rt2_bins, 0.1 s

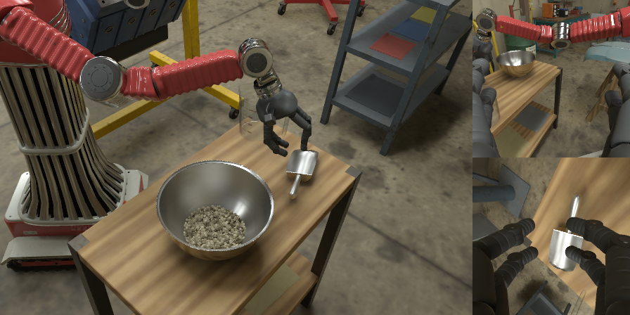R 749 -490 168, 45 -23 -86, -85 18 -49, 33, tips 18 -25 146, 18 24 147, -18 24 147, -18 -24 147. L 499 44 362, -26 -96 -7, -97 26 0, 126, tips 18 74 147, 18 -74 147, -18 -74 147, -18 74 147. Camera 513 -1221 828, 10 72 -69, 100 -8 6

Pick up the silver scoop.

0 128 128 128 129 127 126 187 128 128 128 128 128 128 128 128 128 128 128 128 128 128 128 128 128 128 0 128 128 128 128 128 128 128 128 128 128 128 128
